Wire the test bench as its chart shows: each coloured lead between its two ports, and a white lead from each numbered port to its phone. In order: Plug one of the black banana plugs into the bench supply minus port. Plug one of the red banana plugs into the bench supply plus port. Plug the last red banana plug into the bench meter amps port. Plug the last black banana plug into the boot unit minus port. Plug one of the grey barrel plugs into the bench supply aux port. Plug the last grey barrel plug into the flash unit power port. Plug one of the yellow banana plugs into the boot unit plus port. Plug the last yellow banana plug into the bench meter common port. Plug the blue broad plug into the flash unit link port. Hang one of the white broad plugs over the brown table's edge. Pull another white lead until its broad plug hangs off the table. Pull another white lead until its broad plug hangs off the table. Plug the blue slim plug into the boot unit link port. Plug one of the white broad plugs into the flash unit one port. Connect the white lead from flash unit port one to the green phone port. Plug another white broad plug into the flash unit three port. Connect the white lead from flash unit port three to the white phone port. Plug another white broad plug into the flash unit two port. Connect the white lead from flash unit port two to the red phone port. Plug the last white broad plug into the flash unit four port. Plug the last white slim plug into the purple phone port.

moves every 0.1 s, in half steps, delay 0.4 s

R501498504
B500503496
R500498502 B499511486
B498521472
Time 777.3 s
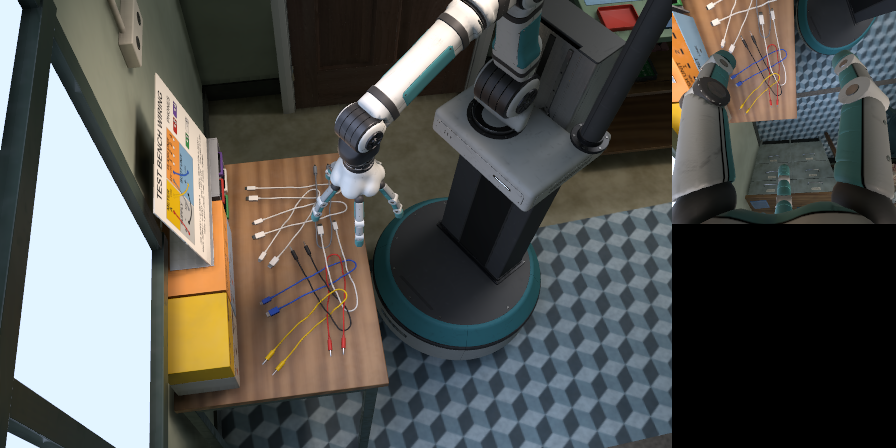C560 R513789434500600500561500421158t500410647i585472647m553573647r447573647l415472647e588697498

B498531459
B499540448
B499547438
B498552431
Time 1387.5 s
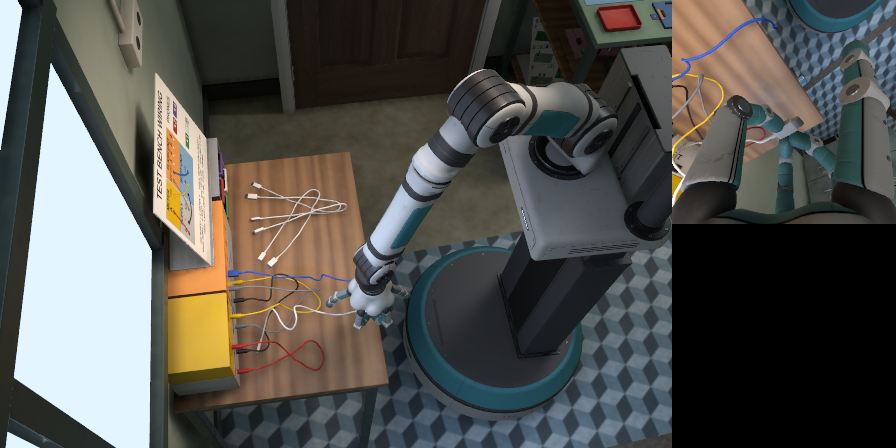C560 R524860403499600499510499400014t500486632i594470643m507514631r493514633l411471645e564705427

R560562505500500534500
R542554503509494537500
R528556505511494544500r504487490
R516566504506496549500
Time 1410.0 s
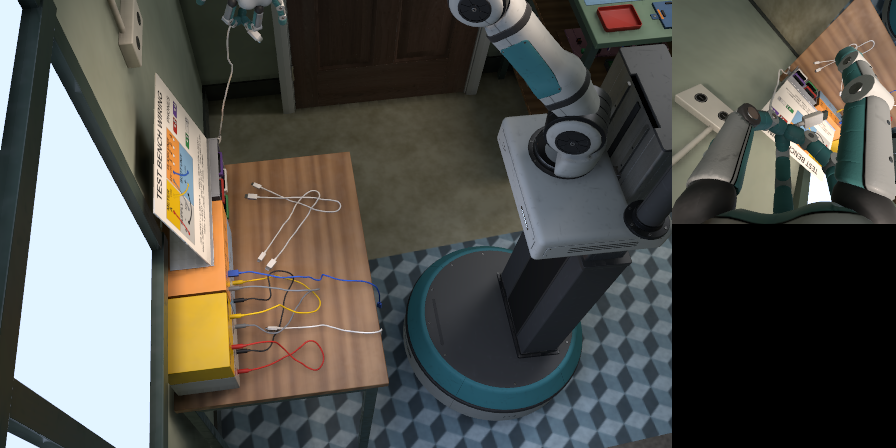C560 R453748525471595510493508401000t500493636i588471645m506503632r495504637l411471646e567694484

hold
hold
hold
hold
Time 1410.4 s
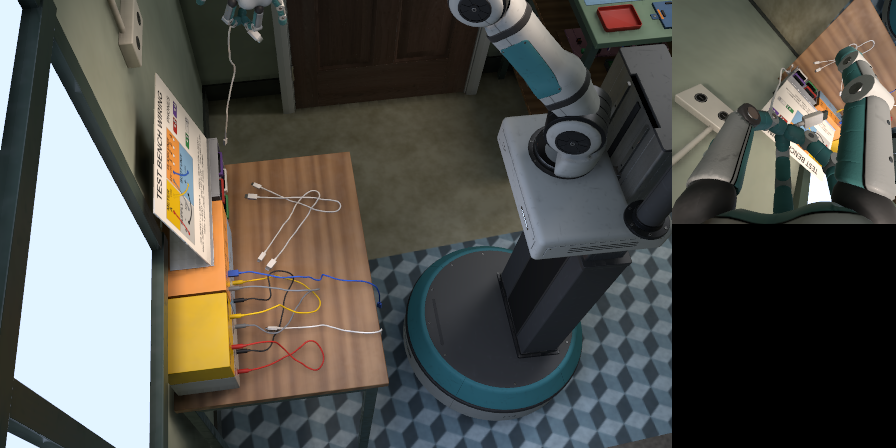C560 R453748525471595510493508401000t500493636i588471645m506503632r495504637l411471646e567694484

hold
hold
hold
hold
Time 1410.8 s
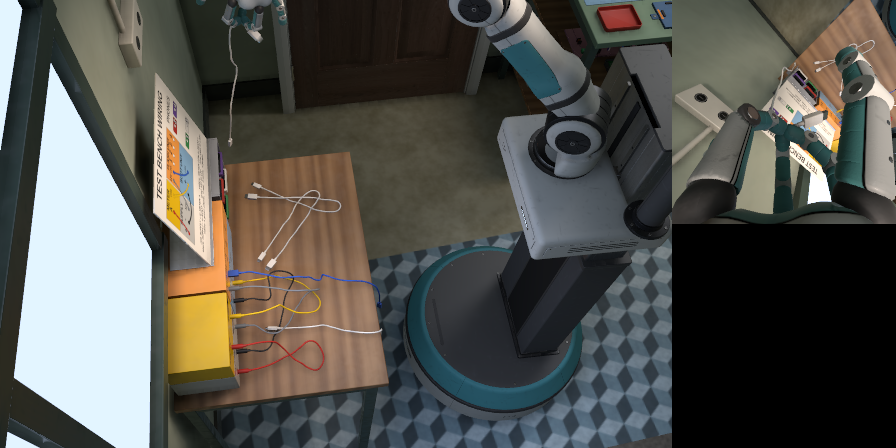C560 R453748525471595510493508401000t500493636i588471645m506503632r495504637l411471646e567694484

hold
hold
hold
hold
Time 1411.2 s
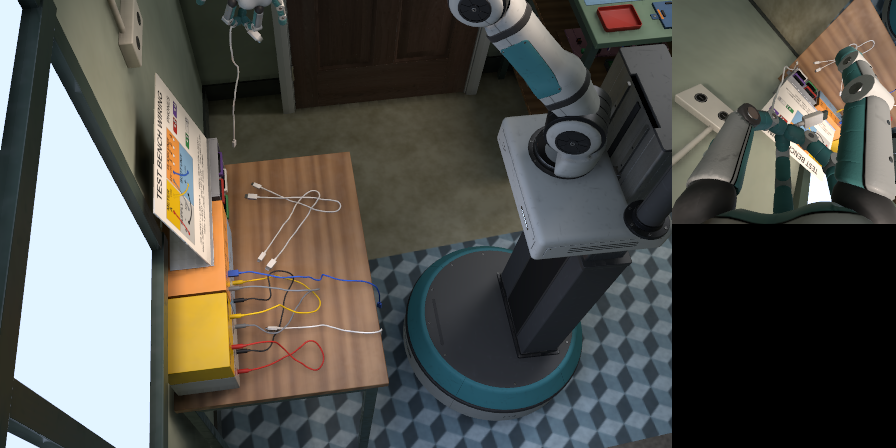C560 R453748525471595510493508401000t500493636i588471645m506503632r495504637l411471646e567694484

hold
hold
hold
hold
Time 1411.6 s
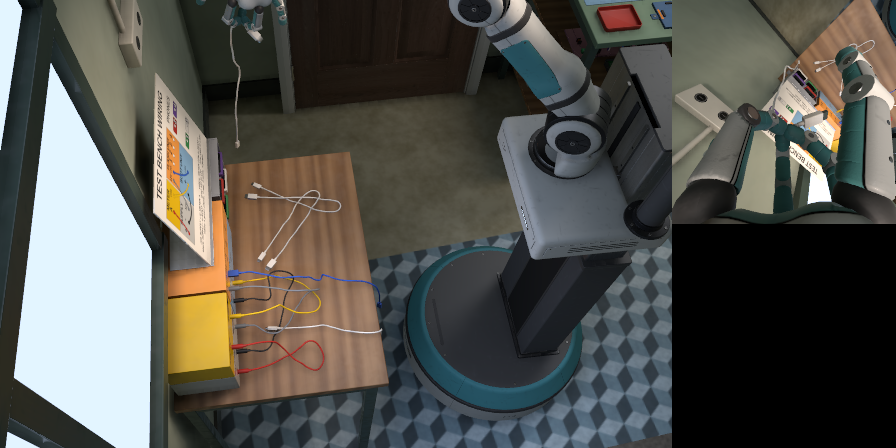C560 R453748525471595510493508401000t500493636i588471645m506503632r495504637l411471646e567694484

hold
hold
hold
hold
